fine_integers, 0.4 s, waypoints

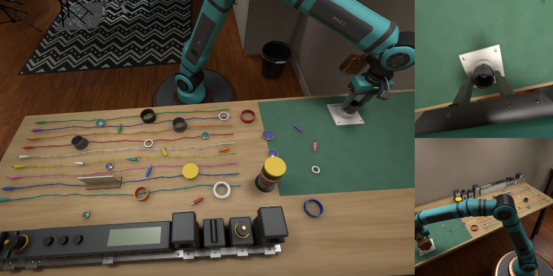R 446 685 828, 0 0 -100, 4 -100 0, 48. Base. Camera 961 160 1432, -52 -5 -85, -2 100 -5
44559,68451,82774,31390,594,13,4792,0,0,0

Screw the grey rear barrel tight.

44541,68476,82718,28633,12940,-14,4792,-13,-10,1
